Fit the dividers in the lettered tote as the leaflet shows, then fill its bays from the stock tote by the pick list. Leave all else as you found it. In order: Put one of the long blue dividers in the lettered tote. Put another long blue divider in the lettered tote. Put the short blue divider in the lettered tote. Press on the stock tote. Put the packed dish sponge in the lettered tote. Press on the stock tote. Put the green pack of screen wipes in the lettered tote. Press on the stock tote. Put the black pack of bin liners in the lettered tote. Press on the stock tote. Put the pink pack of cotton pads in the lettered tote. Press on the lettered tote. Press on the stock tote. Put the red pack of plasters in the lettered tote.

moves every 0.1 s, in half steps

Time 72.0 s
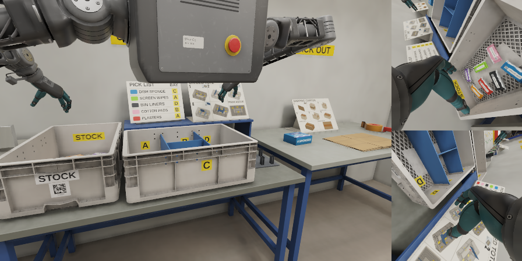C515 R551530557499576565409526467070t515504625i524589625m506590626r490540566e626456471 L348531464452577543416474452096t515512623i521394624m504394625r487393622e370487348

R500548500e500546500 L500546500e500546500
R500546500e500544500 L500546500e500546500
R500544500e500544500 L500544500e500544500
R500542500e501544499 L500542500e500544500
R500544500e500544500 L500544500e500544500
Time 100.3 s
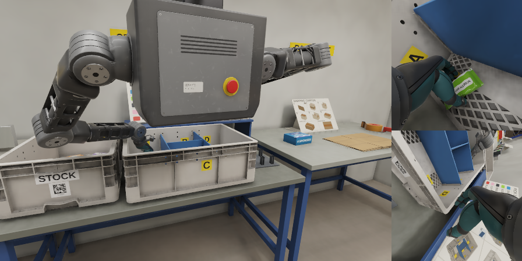C515 R551552557499576564409526467070t515504625i524589625m506590626r490540566e626480470 L438613500496598481481481404069t514496624i521410625m504413625r487411622e387542411

Lm500495500
hold
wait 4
L500484500t501502501i500497501m500498500r500498500
L500464500
L499434501
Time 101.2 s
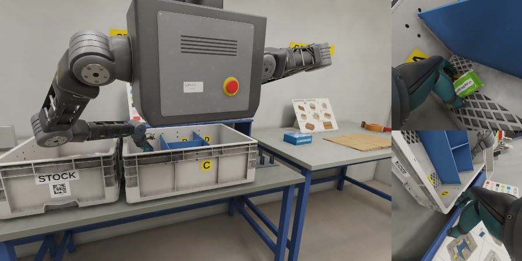C515 R551552557499576564409526467070t515504625i524589625m506590626r490540566e626480470 L439610500496598482481481404078t515499625i521407626m504407625r487407622e386541411

L499410501
L499392501
L500388500e476460513
L500386500500498500500e477458514
L497386500503496500500e480462511
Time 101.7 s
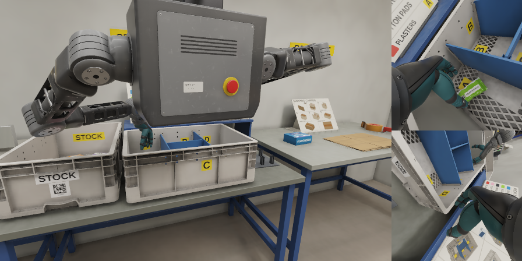C515 R551552557498576564409526467070t515504625i524589625m506590626r490540566e626480470 L438582500496598482481482403078t515500625i521406626m504407625r487407622e380532412

L490386499503494500500e479462507
L476392496503494500500
L446412492503494500500
L419436485503494500500
L398464480503494500500
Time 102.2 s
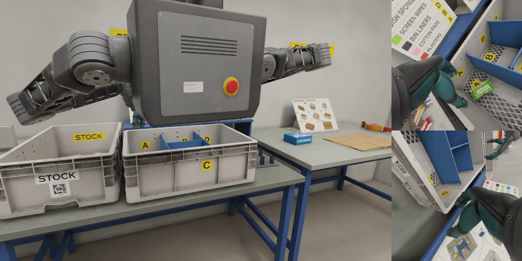C515 R551552557498576565409526467070t515504625i524589625m506590626r490540566e626480470 L430559499497599485486485402078t515500625i521406626m504407625r487407622e373523409

L391486479504494499500
L388498479504494499500
L388500479504494501500
L385502479504494501500
L385500479504496499500
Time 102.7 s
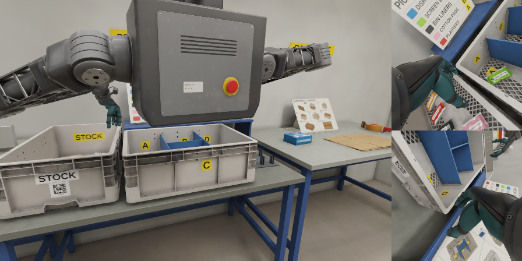C515 R551552557498576564409526467070t515504625i524589625m506590626r490540566e626480470 L399556493498599489492489401078t515500625i521406626m504407625r487407622e365516389

L387500478504496499500e486466441
L388500479504494501500
L388502479504494501500
L388500479504494499500
L387500480504494499500
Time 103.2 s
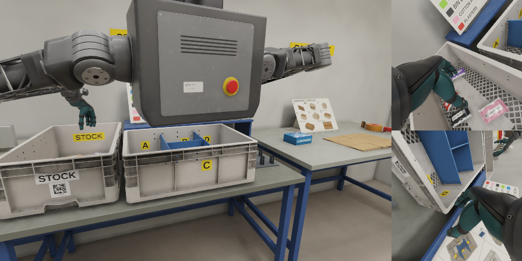C515 R551552557498576564409526467070t515504625i524589625m506590626r490540566e626480470 L369556487499600493496493400078t515500625i521406626m504407625r487407622e363509376

L387502480504494499500
L388508479503494500500
L394520479504494501500
L409548483506494500500
L429578486504494499500
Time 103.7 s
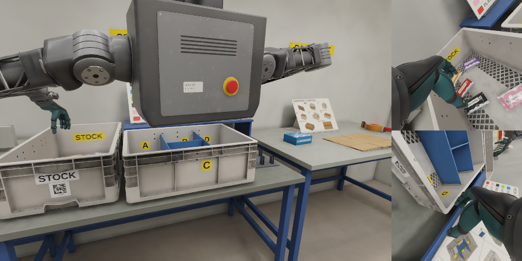C515 R551552557498576564409526467070t515504625i524589625m506590626r490540566e626480470 L341560482500600497501497400078t515500625i521406626m504407625r487407622e363508373

L460600492503494500500
L484610496504494501500e507528507
L497616497
L500614497503498500500
L503612500
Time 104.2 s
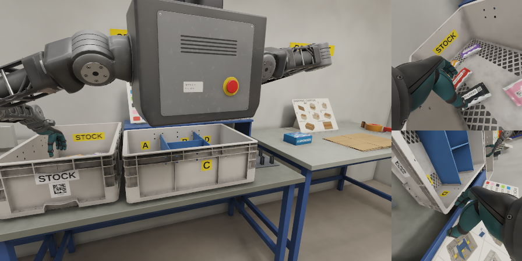C515 R551552557499576564409526467070t515504625i524589625m506590626r490540566e626480470 L335589481501600500505500400078t515500625i521406626m504407625r487407622e365517376

L503602500
L500578500
L499548499
L500522500
hold
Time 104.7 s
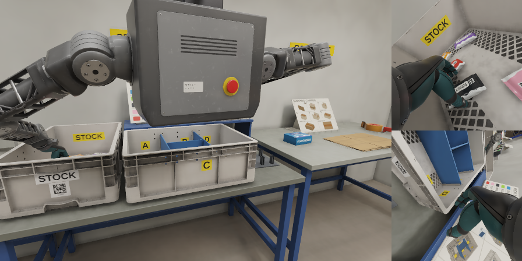C515 R551552557499576564409526467070t515504625i524589625m506590626r490540566e626480470 L336606481501600500505500400078t515500625i521406626m504407625r487407622e369526381

hold
hold
hold
L500508497
L501518496500502500500
L506532494
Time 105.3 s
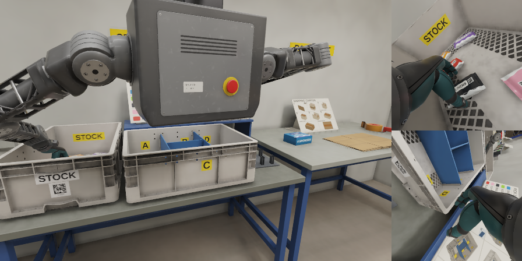C515 R551552557499576564409526467070t515504625i524589625m506590626r490540566e626480470 L336608481500600500505500400078t515500625i521406626m504407625r487407622e369526381

L506542494500502503500
L504538496
L500526500
L499512501
hold
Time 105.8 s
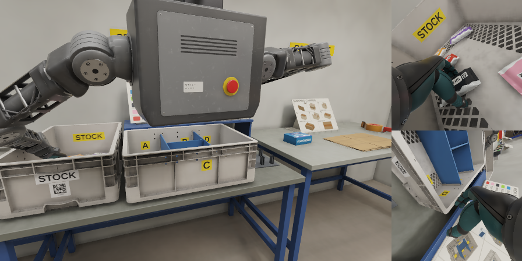C515 R551552557499576564409526467070t515504625i524589625m506590626r490540566e626480470 L336615481499600501504501400078t515500625i521406626m504408625r487407622e371530383

Lt500500499
L500504497499500499500t500497499i500504499m500506500r500505500
Lt500490499i500510499m500512500r500511500
Lt500488500i500510500m500512500r500511500
Lt499487500i500513500m500512500r500512500
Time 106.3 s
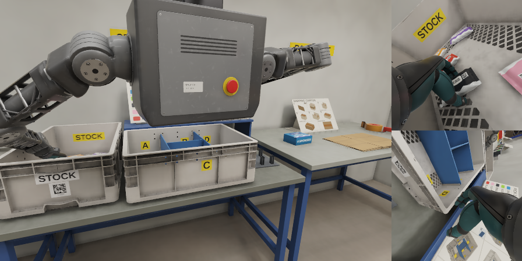C515 R551552557499576565409526467070t515504625i524589625m506590626r490540566e626480470 L336616481500600501504501400060t516491624i521415625m504416625r487416622e371530383

Lt499493500i500508500r500507500
Lt500496500i500503500m500501500
Lt501490499i500505499m500502499r500504500
Lt501485498i500508499m500503499
L503502497t501486498i500509499m500505499r500504500
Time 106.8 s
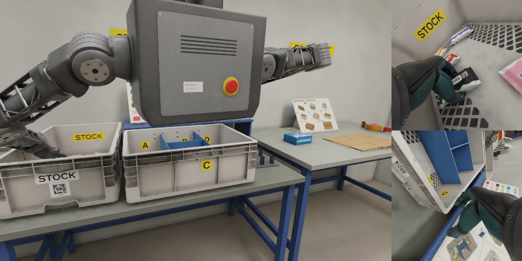C515 R551552557499576564409526467070t515504625i524589625m506590626r490540566e626480470 L336616480500600501504501400041t516480624i521424625m504423624r487425622e371530383

L501492499t500489498i500508499m500505500r500504500
L501476499t500491499i500507500m500505500r500505500
L500452500t500492499i500506500m500505500r500505499e483468483
L499438501m500504500r501505499
L496444501t500496500m500504500r501505499
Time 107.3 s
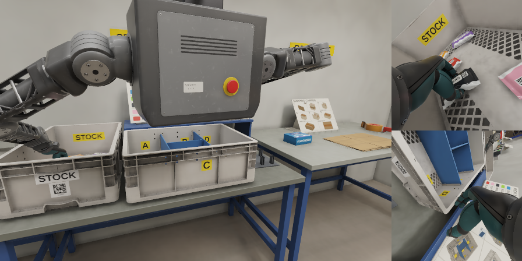C515 R551552557499576564409526467070t515504625i524589625m506590626r490540566e626480470 L337609480500600500504500400029t516473623i521430625m504428625r487429622e368525380

L500462500t499498500r500505500
L503480500t499499500i500502500r500505500
Lt499498500
Lt499498500
Lt499498500i500501500
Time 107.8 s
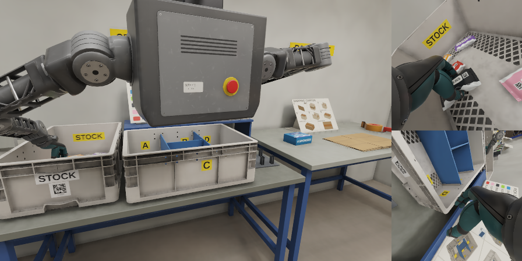C515 R551552557499576564409526467070t515504625i524589625m506590626r490540566e626480470 L337602480500600500504500400031t516477625i521431625m504430625r487434622e367522378

Lr500503500
hold
Lt500497499
Lm500501500r500502499
L500498500
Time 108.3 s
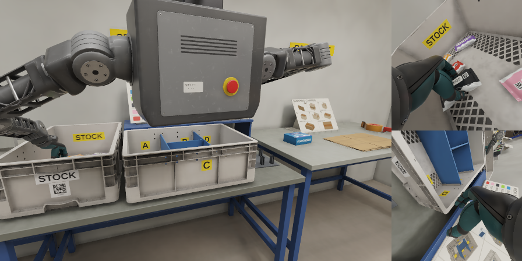C515 R551552557499576564409526467070t515504625i524589625m506590626r490540566e626480470 L337602480500600500504500400033t516478625i521430625m504431625r487435622e367522378

L500484500503502503500
L500464500507504507500t499497500
L500434497513508516500
L503408497517510520500
L508392500520512523500
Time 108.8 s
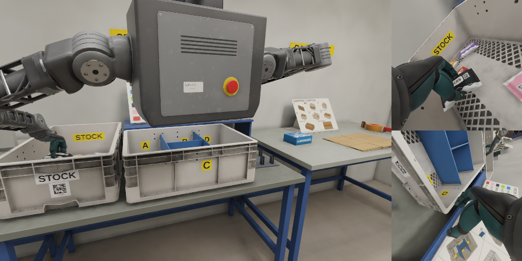C515 R551552557498576564409526467070t515504625i524589625m506590626r490540566e626480470 L336589480490599509499509400034t516479625i521430625m504430625r487435622e365516371

L517390506521512524500
L531392514521514524500
L544396521521514524500
L558408530523512523500
L572422535521512521500
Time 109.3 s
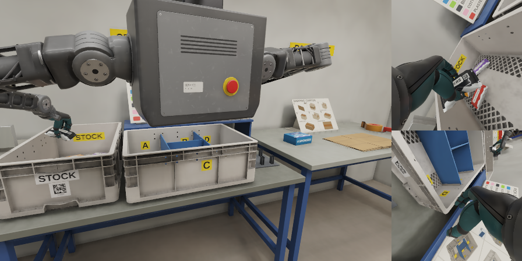C515 R551552557498576564409526467070t515504625i524589625m506590626r490540566e626480470 L345562485471591530484526405034t516479625i521430625m504430625r487435622e364503361

L586440541523514517500
L593454545525514511500
L599472545527514507500
L602484542525514506500
L606494541525516506500
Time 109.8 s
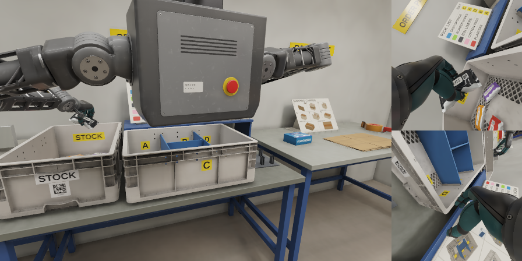C515 R551552557499576564409526467070t515504625i524589625m506590626r490540566e626480470 L367551496467580550470542414034t516479625i521430625m504431625r487435622e365510362

L608498539527516504500
L609502535528516506500
L608502531528516506500
L609504530525516503500
L609502530521516499500
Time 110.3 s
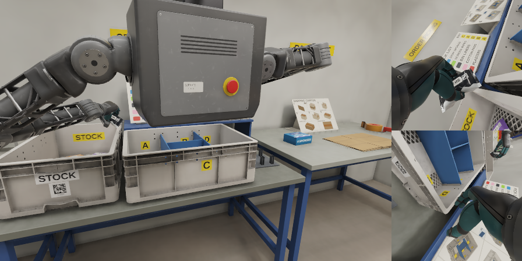C515 R551552557499576564409526467070t515504625i524589625m506590626r490540566e626480470 L398550507473562574456560434034t516479625i521430625m504431625r487435622e375535368

L609500527513518493500e535554535
L609500521506520489500e518530541
L608498520503520486500
L610500517503520486500
L612500513501522484500
